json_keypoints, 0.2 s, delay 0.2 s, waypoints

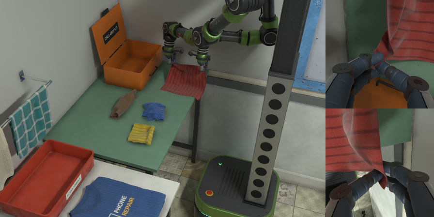R 326 -191 123, 0 -46 -89, 0 -89 46, 0, tips 0 -3 145, 12 5 147, -12 3 148. L 522 -191 125, 0 -43 -90, 0 90 -43, 0, tips 0 2 144, 12 -3 147, -12 -2 146. Base. Camera -161 1843 1401, 27 -75 -60, -94 -35 1
{"right": {"points": [325.6, -136.1, 229.5, 325.8, -181.9, 118.1, 325.8, -199.7, 127.2], "thumb": [0.0, -3.3, 144.8], "index": [11.5, 5.1, 146.6], "middle": [-11.5, 3.2, 147.6]}, "left": {"points": [521.4, -138.8, 232.8, 521.6, -181.6, 120.3, 521.7, -199.6, 128.9], "thumb": [0.0, 1.8, 144.3], "index": [11.5, -3.0, 146.6], "middle": [-11.5, -2.3, 146.3]}, "base": [0.0, 0.0, 0.000]}

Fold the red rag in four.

{"right": {"points": [325.0, -139.6, 219.0, 325.1, -185.1, 107.5, 325.2, -203.0, 116.6], "thumb": [0.0, 17.9, 132.7], "index": [11.5, -12.3, 137.6], "middle": [-11.5, -15.3, 137.2]}, "left": {"points": [521.7, -141.5, 222.2, 521.9, -184.4, 109.7, 522.0, -202.5, 118.3], "thumb": [0.0, -17.6, 132.8], "index": [11.5, 14.4, 137.4], "middle": [-11.5, 14.2, 137.4]}, "base": [-0.5, -0.1, 0.000]}
